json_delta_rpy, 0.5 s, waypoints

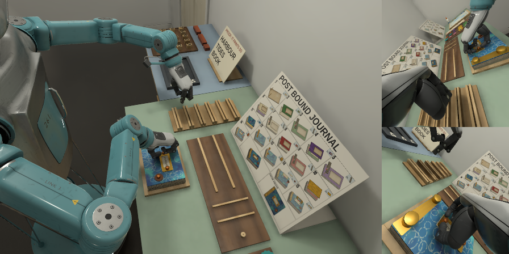R 472 -111 43, 0 0 -100, 99 17 0, 8, tips 18 30 106, 18 64 108, 6 43 72. L 580 73 114, 0 0 -100, -47 88 0, 0, tips 21 -44 80, 18 -48 125, 6 -44 75. Base. Camera 425 -648 781, 17 65 -74, 97 -25 1

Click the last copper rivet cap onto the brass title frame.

{"right": {"position": {"x": 0.0, "y": 0.1, "z": 13.4}, "grip": 0.05, "thumb": {"thumb_x": 0.0, "thumb_y": 3.8, "thumb_z": -0.1}, "index": {"index_x": 0.4, "index_y": -3.8, "index_z": 0.0}, "middle": {"middle_x": 0.0, "middle_y": 0.4, "middle_z": 1.7}}, "left": {"thumb": {"thumb_x": 0.0, "thumb_y": -0.1, "thumb_z": -0.2}, "index": {"index_x": 0.0, "index_y": -0.1, "index_z": 0.2}, "middle": {"middle_x": 0.0, "middle_y": 0.0, "middle_z": -0.1}}, "base": {"forward": 0.1, "left": -0.2, "turn_left": 0.0}}
